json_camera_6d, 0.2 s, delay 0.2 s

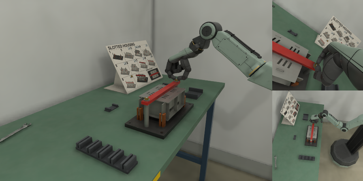R 192 -50 922, -1 93 36, -75 -25 62, 0, tips 20 42 129, 25 68 131, 8 54 77, -13 52 68. Base. Camera 390, -2 -94 -33
{"arm": {"position": [0.192, -0.050, 0.922], "rotation": [-0.667, 0.257, -0.700, -0.745, -0.246, 0.620], "gripper": 0.000, "thumb": [0.020, 0.042, 0.129], "index": [0.025, 0.068, 0.131], "middle": [0.008, 0.054, 0.077], "ring": [-0.013, 0.052, 0.068]}, "base": [0.000, 0.000, 0.000]}

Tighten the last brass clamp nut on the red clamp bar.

{"arm": {"position": [0.193, -0.049, 0.922], "rotation": [-0.735, 0.239, -0.634, -0.678, -0.270, 0.684], "gripper": 0.000, "thumb": [0.026, 0.062, 0.117], "index": [0.028, 0.050, 0.119], "middle": [0.008, 0.054, 0.077], "ring": [-0.014, 0.051, 0.069]}, "base": [0.000, 0.000, 0.000]}
